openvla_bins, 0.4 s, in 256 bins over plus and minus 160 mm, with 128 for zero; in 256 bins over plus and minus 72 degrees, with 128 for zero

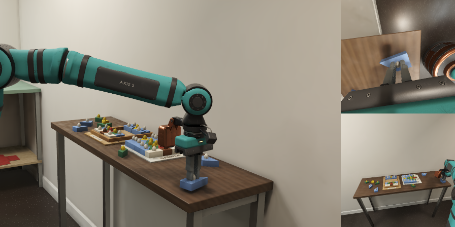R 65 180 1150, -3 98 20, -76 11 -65, 14. Camera 437, 3 -98 -19

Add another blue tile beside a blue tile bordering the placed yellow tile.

109 86 172 128 113 125 16
